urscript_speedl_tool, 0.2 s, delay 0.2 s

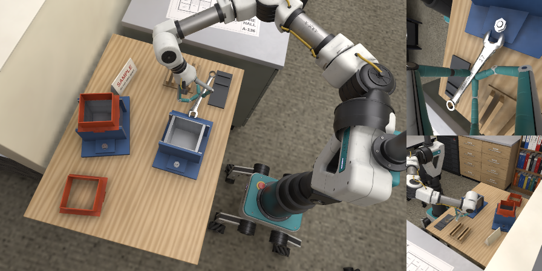R 91 963 524, 47 88 -10, -78 47 42, 9, tips 0 -15 167, 5 6 164, -7 6 164. Base. Camera 987, 9 93 35, 100 -10 0

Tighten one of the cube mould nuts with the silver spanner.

speedl(in_tool([0.017, 0.008, 0.010, 0.02, 0.09, 0.00]), a=5)
rq_move(255)
set_thumb([0.000, 0.000, 0.000])
set_index([0.000, 0.000, 0.000])
set_middle([0.000, 0.000, 0.000])
set_base([0.000, 0.000, 0.00])
